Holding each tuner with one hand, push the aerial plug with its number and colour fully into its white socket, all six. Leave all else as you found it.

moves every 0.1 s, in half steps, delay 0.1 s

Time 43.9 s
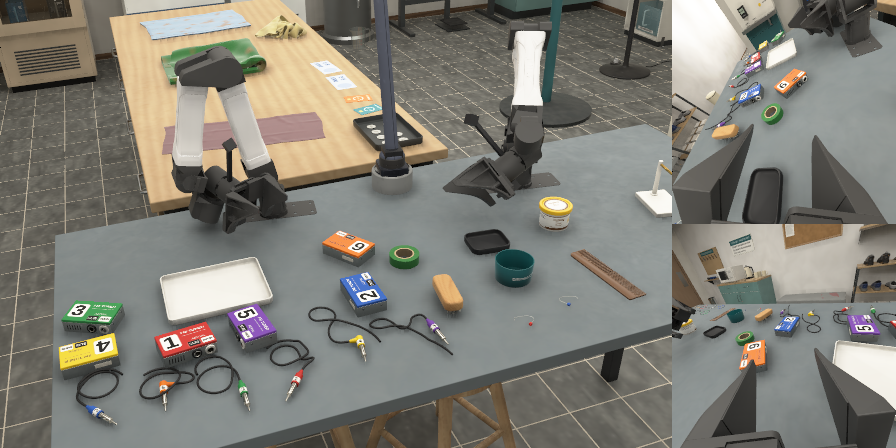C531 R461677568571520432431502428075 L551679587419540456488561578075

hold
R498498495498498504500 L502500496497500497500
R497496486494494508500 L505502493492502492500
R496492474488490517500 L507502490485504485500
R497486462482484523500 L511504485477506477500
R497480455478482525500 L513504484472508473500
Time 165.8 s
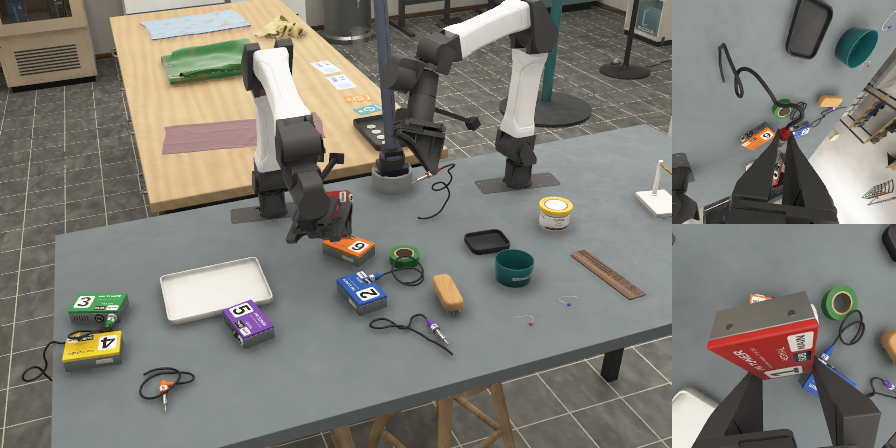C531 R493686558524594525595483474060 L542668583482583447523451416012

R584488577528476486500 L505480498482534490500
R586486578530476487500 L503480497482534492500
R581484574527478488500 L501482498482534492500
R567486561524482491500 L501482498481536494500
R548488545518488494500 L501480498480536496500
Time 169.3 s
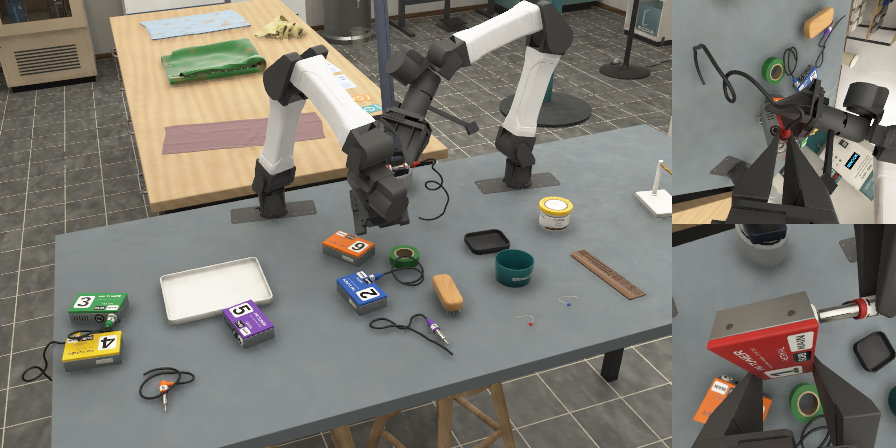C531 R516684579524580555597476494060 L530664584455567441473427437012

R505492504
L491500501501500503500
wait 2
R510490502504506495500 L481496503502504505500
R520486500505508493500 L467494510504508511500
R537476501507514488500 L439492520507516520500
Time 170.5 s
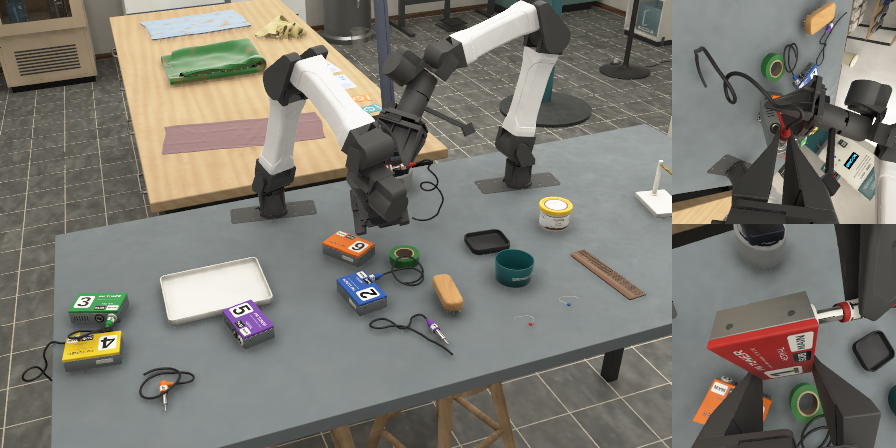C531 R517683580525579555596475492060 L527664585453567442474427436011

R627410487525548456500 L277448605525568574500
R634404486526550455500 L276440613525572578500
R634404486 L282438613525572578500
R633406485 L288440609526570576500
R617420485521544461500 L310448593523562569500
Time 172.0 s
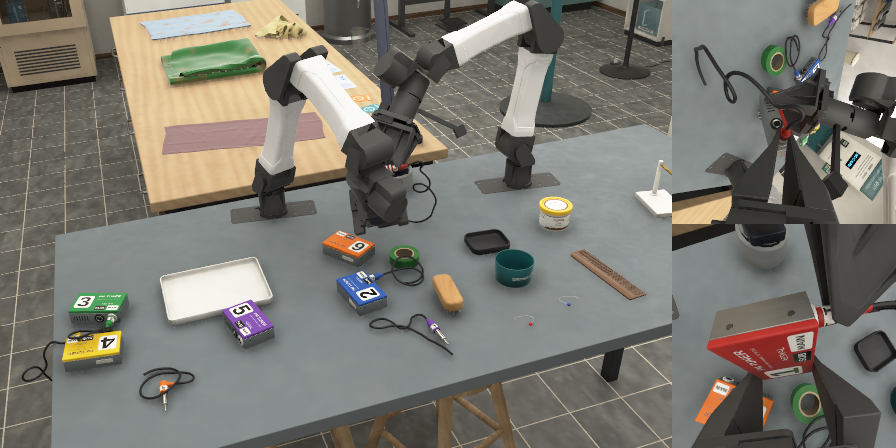C531 R516684580524579556597476492060 L524665585455567442474427436011

R506490502501500498500 L494502499498500499500
R508490501501502498500 L491502501500502500500
L493502497
hold
hold
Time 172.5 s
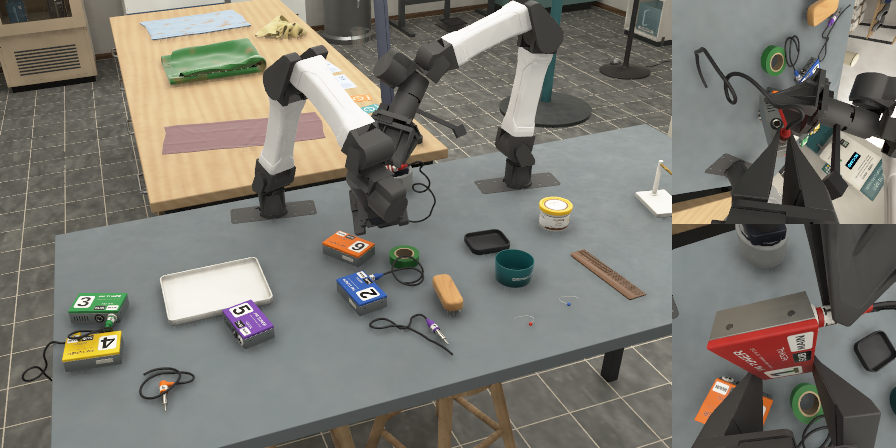C531 R516684580524580556597476493060 L524665584455567441474427437011

hold
hold
hold
L492500499499500502533
hold
hold
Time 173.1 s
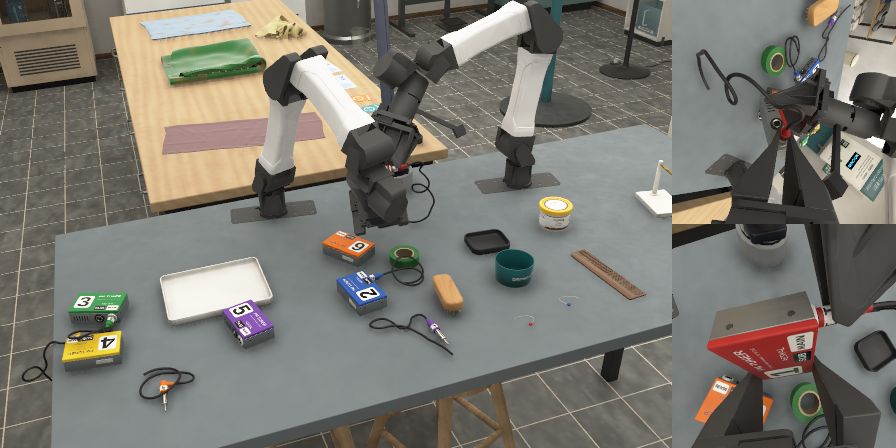C531 R516684580524580555597476493060 L524665585455567441474427437020

hold
L496502500
R502486501501504498500 L506490507
R494482498498504499500 L520476513
R477468497491508501500 L537460525
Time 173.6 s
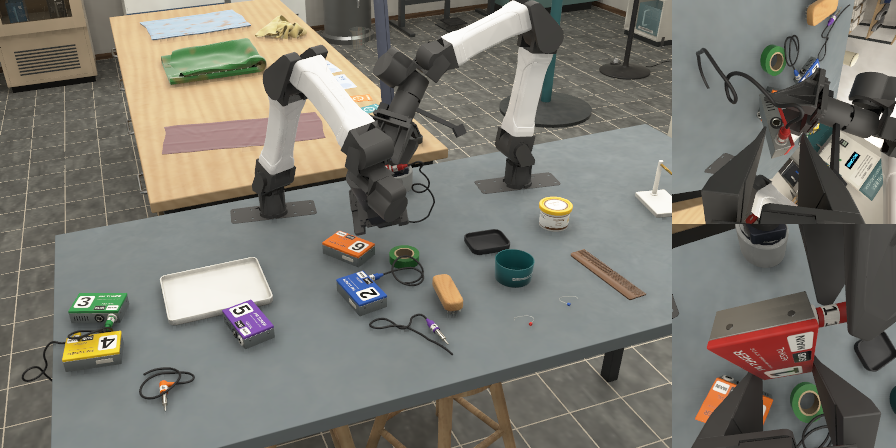C531 R516683579524580555597476493060 L524664585455567441474427437044

R456450492481514503500 L548448531
R444438485473520502500 L540456528
R442436477469520502500 L525472517500498500500
R443440471469520502500 L512488507
R443442465468518504500 L506494502
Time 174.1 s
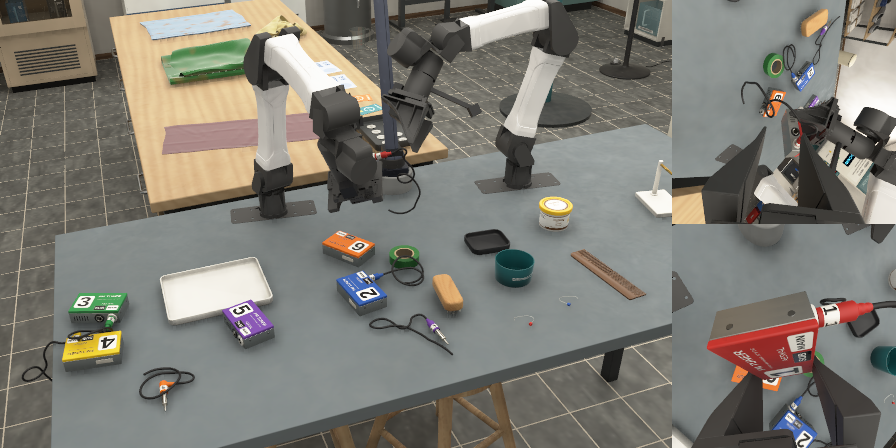C531 R505673574528590532596475486060 L532656591455567441474427437044

R441446455466520503500
R437450449465520505500
R427456443468520508500
R418462437471520512500
R406468434474522515500 L501502492502494501500
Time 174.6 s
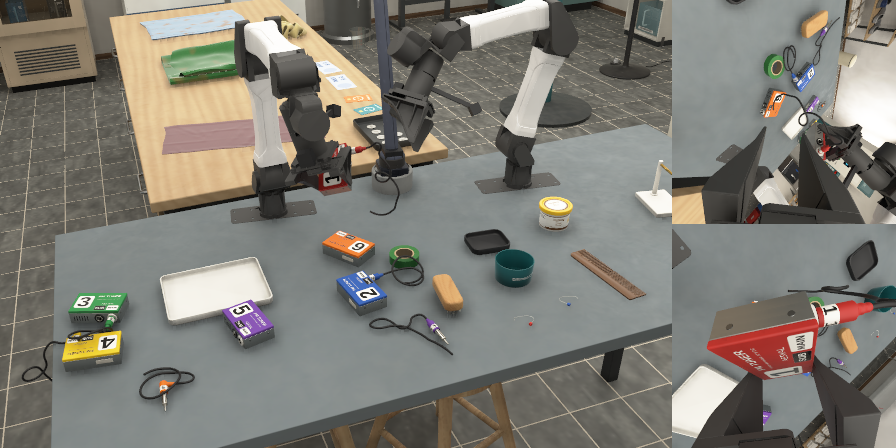C531 R489663560525597500594476478060 L533656591456568441473427436044

R401472436477524518500 L502510481506488501500
R396472438481526520500 L501516468510478502500
R398472443482526521500 L501520457514470504500
R409476444486528522500 L500522450517466507500
R424480439487528525500 L501524448517464507500
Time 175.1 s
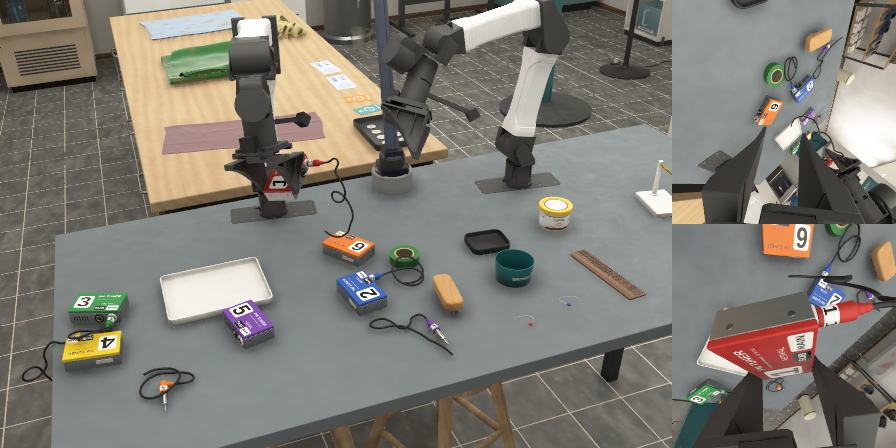C531 R465658544505598479591487461060 L533659584464571440486432428044

R447488430487528525500 L501526446517464507500
R470494424486526527500 L499530445516464509500
R484496415485524526500 L500530444515464511500
R491492405480524526500 L500528444515464511500
R492494401478522525500 L499524445514464513500
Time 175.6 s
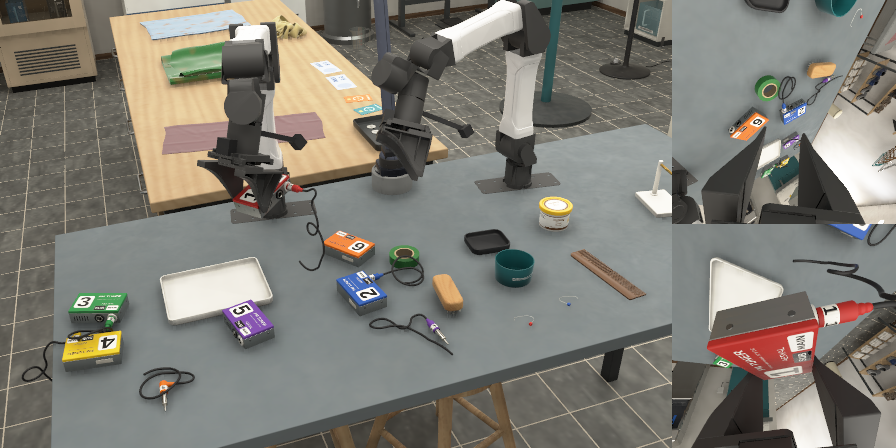C531 R455656526477593472582503442060 L533666571476577440514442420044

R489500399478522525500 L499526445512464512500
R480516404482524521500 L501526446512464514500
R469534410486526513500 L500524444512464514500
R459554424490526509500 L500524444509462515500
R446570438494526504500 L499526445509464515500
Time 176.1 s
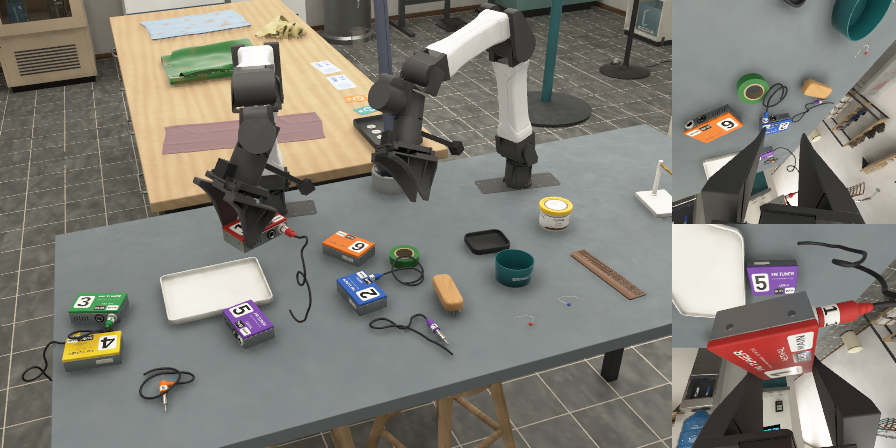C531 R449662505455584469567509427060 L533671557486580442545453424044

R433576454497526503500 L501528448509464515500
R424582465497526501500 L499528445506464516500
R420578474497526503500 L500528444504462517500
R422570480497526503500 L499528445504464517500
R419566485497526503500 L498526443503464519500
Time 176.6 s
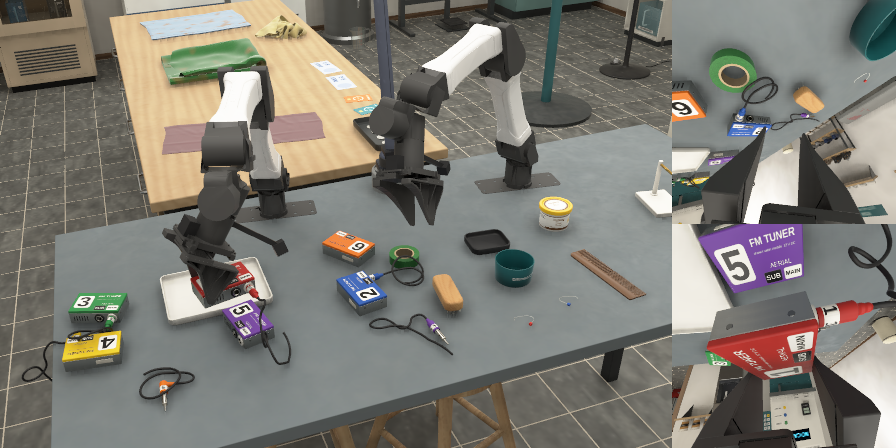C531 R433681496448583479550509414060 L533678544493582443572464440044

R415566490497526503500 L500524444501464518500
R425572496497522501500 L500524444499462517500
R444576500497518501500 L500526444499462517500
R467568501 L500528444497464516500
R484554497 L500528444497464516500
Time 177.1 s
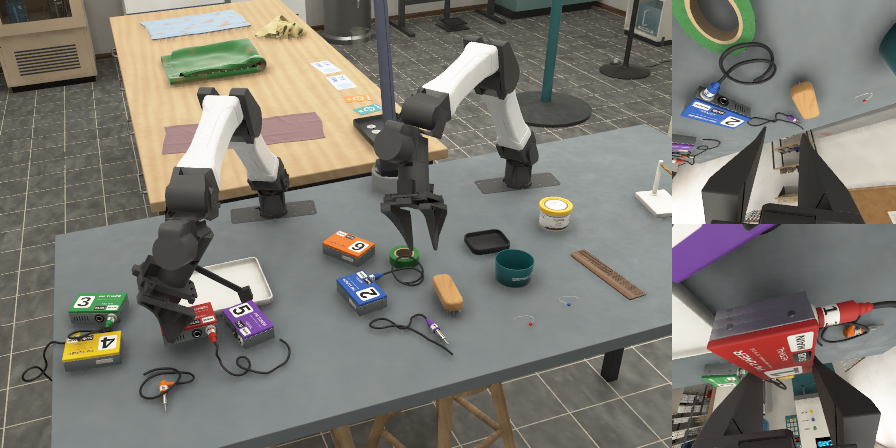C531 R417699495445583488534509406060 L533683530498581441591477466044

R493536495 L500526444496464515500
R496522494 L501524442494462515500
R499512493 L502526444494462515500
L502526444492462514500
L503528447490464513500
